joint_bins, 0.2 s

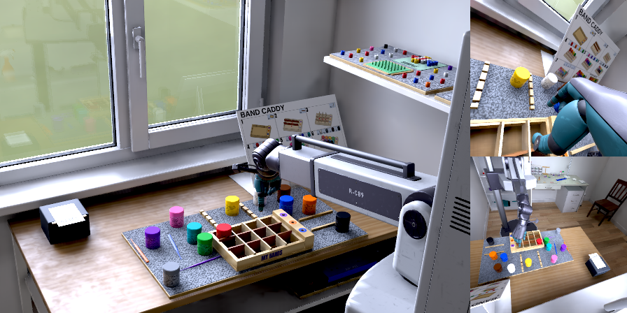R joints 13 79 119 -27 -51 48, 704 -204 114, -1 1 -100, 65 -76 -1, 31, tips 15 13 122, 15 82 123, 6 35 85, -8 31 78, -18 33 69. Torso joints 691. Base. Camera -386 1013 1000, 64 -65 -41, -70 -71 3

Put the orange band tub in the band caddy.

152 128 131 166 148 56 85 128 128 128 128 128 128 128 128 128 128 128 128 128 128 128 128 128 128 128
